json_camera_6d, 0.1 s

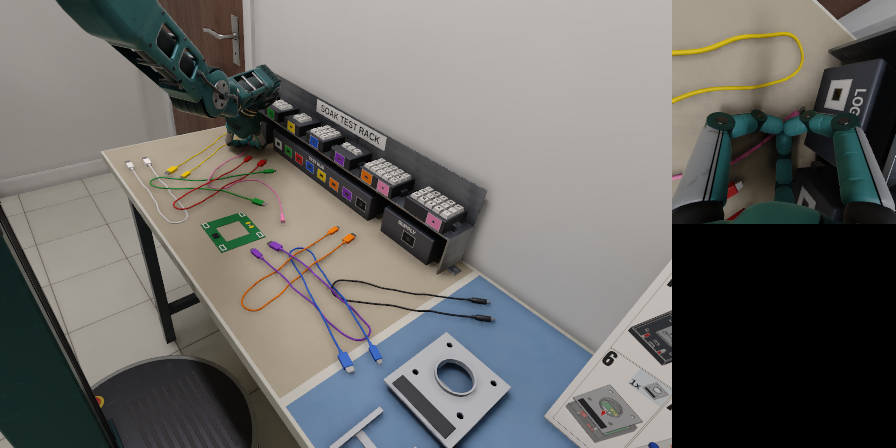R -255 -239 1188, -7 34 94, 89 -40 22, 3, tips 0 -10 137, 7 4 135, -10 6 137. Base. Camera 554, 9 -79 -60
{"arm": {"position": [-0.255, -0.239, 1.188], "rotation": [-0.450, -0.850, 0.274, 0.890, -0.401, 0.215], "gripper": 0.003, "thumb": [0.000, -0.010, 0.137], "index": [0.007, 0.004, 0.135], "middle": [-0.010, 0.006, 0.137]}, "base": [0.000, 0.000, 0.000]}

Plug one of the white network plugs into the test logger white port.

{"arm": {"position": [-0.256, -0.237, 1.189], "rotation": [-0.447, -0.851, 0.274, 0.891, -0.398, 0.219], "gripper": 0.000, "thumb": [0.000, -0.002, 0.130], "index": [0.001, 0.000, 0.130], "middle": [0.000, 0.000, 0.128]}, "base": [0.000, 0.000, 0.000]}
